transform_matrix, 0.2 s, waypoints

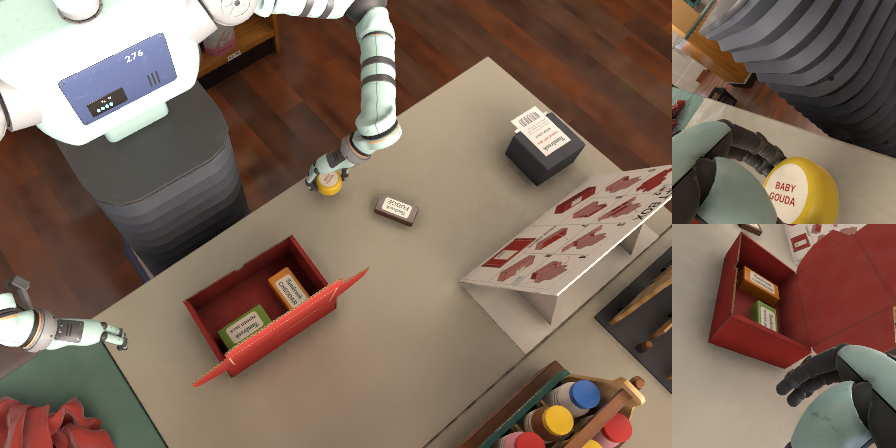R 399 -267 141, 0 0 -100, 57 82 0, 54, tips 13 6 104, 18 73 105, 3 73 105. L 322 276 49, 1 0 -100, 34 94 0, 51, tips 13 -8 104, 17 -72 105, 3 -72 105. Base. Camera 838 -93 1123, -35 27 -90, 59 81 1
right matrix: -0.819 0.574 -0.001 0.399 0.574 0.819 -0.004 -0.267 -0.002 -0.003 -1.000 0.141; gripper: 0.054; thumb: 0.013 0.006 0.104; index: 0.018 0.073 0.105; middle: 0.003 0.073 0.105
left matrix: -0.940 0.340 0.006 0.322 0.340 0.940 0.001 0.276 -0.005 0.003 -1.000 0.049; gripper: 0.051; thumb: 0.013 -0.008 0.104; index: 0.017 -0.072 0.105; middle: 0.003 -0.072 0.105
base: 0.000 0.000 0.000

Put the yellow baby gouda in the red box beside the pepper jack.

right matrix: -0.818 0.575 0.000 0.399 0.575 0.818 -0.002 -0.267 -0.001 -0.002 -1.000 0.141; thumb: 0.013 0.007 0.105; middle: 0.003 0.072 0.105
left matrix: -0.940 0.341 0.004 0.323 0.341 0.940 -0.001 0.276 -0.004 0.000 -1.000 0.076; gripper: 0.036; thumb: 0.016 -0.048 0.092; index: 0.017 -0.045 0.100; middle: 0.004 -0.058 0.102
